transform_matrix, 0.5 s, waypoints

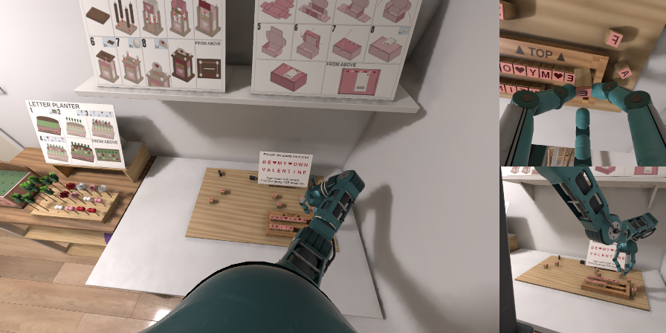R 492 -222 112, -9 -1 -100, -34 -94 4, 25, tips 0 -18 152, 17 10 153, -22 13 153. Base. Camera 107 6 844, 64 6 -76, 9 -100 0
matrix: 0.935 -0.345 -0.087 0.492 -0.347 -0.938 -0.014 -0.222 -0.077 0.043 -0.996 0.112; gripper: 0.025; thumb: 0.000 -0.018 0.152; index: 0.017 0.010 0.153; middle: -0.022 0.013 0.153
base: 0.000 0.000 0.000

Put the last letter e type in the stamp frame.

matrix: 0.824 -0.461 -0.329 0.434 -0.501 -0.864 -0.043 -0.188 -0.265 0.200 -0.943 0.080; gripper: 0.011; thumb: 0.000 -0.011 0.150; index: 0.010 0.006 0.150
